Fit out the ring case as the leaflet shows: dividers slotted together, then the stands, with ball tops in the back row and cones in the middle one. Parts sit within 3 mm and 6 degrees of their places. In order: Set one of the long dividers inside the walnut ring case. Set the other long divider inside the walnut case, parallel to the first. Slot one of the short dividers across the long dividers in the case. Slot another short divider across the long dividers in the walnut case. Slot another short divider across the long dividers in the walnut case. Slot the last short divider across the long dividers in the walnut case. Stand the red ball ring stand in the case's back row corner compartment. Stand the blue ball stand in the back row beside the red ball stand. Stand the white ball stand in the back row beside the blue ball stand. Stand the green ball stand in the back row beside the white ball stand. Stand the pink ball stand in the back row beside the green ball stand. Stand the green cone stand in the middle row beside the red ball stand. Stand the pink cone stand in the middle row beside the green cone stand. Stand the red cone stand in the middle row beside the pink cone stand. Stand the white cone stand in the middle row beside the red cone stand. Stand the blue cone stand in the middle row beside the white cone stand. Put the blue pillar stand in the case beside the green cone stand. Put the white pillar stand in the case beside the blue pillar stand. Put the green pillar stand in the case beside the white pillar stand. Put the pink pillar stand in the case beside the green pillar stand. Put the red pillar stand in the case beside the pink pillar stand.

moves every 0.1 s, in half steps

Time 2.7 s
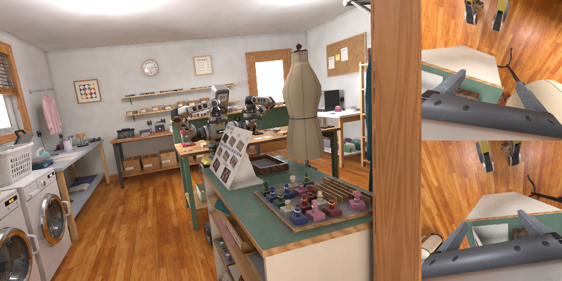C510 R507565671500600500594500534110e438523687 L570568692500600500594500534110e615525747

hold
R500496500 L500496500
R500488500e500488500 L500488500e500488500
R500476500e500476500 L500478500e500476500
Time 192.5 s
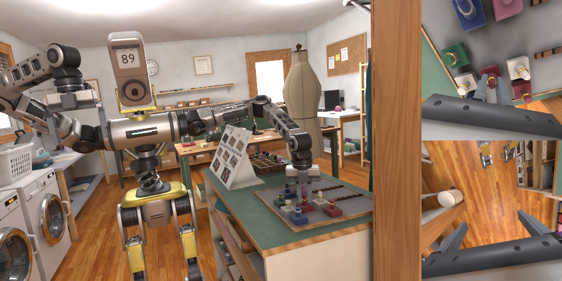C510 R410517415500600500597500523110e344478439 L572602459500600500595500468019e554516522

L500468500
L500446500
L502430502e495478517
L509424506e492452509
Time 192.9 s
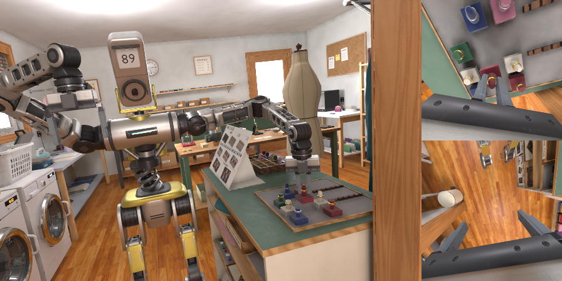C510 R410517415500600500597500523110e344478439 L573591459500600500595499468019e554515525

L532432513
L553448525
L542470541e489464517
L521490556e482448523
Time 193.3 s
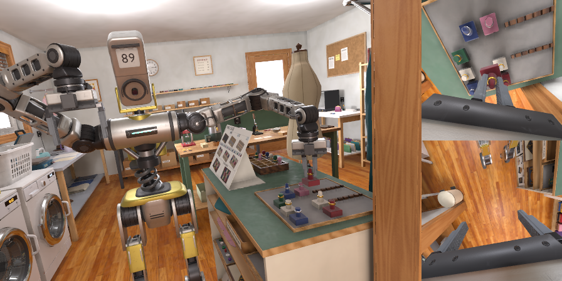C510 R410517415500600500597500523110e344478439 L581579464500600500595500468019e552506528

L512498567
L503500582
L497500597
L491500604502498500500
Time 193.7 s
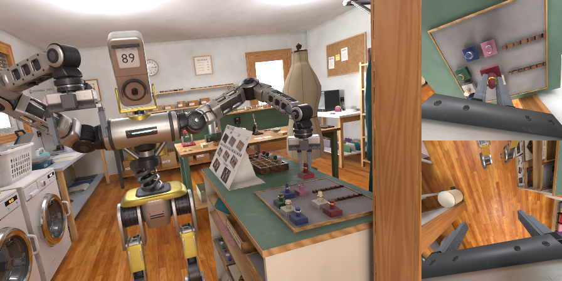C510 R410517415500600500597500523110e344478439 L582579482501600499595499468019e545494537

L487500605
L485500605
L486500603
L488500603
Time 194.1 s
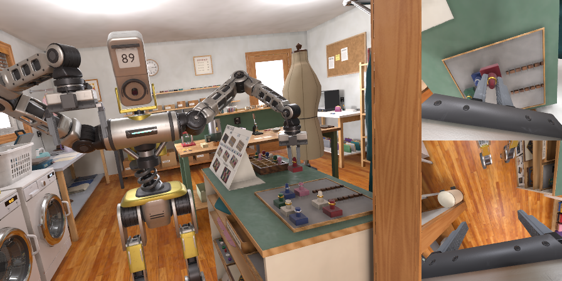C510 R410517415500600500597500523110e344478439 L579579505501600500595499468019e535485547

L488500603502498500500
L488500603e458492548
L488500601
L486500603
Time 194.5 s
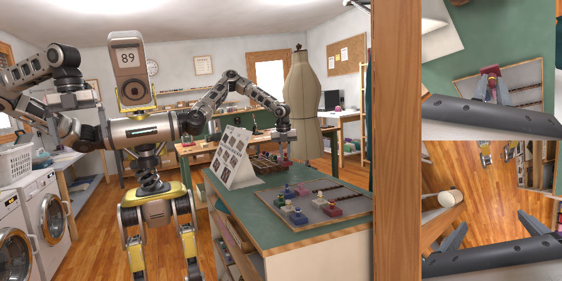C510 R410517415500600500597500523110e344478439 L577579528500600500595500469019e525482558

L486500603500498500500
L488500601
L488500603e459514540
L488500603e468502523
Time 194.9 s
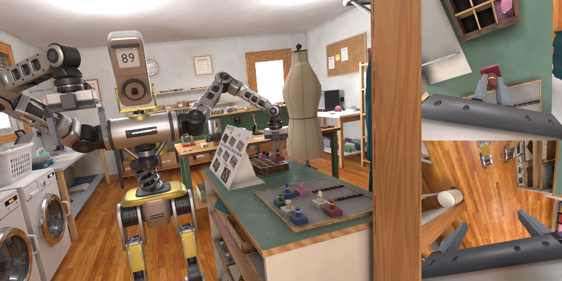C510 R410518415500600500597500523110e344478439 L574579551500600500595500470019e516483567

L488500601e490476488
L488498601502498500500e502472476
L488498603e502490490
L488498603e497506508
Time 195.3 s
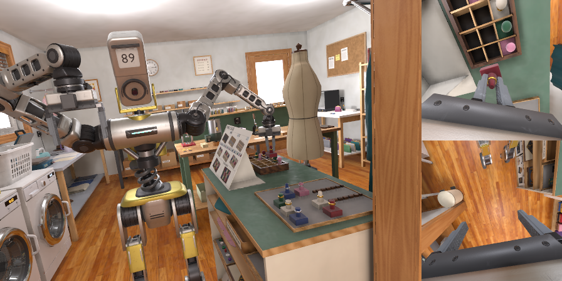C510 R410518415500600500597500523110e344478439 L571579574500600500596500471019e514480565

L488500603e497518518
L488504601e503524517
L486512599e512528512
L488530587e515542521
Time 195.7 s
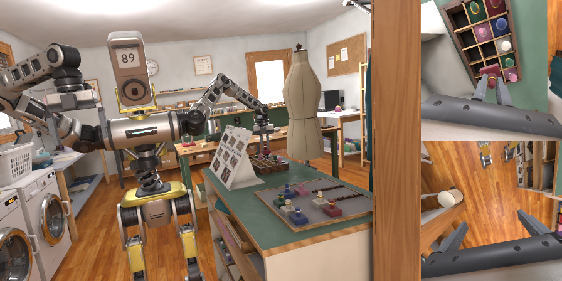C510 R410517415500600500597500523110e344478439 L568580597500600500596500471019e515485569

L493550572
L495554542
L497546516
L500526502
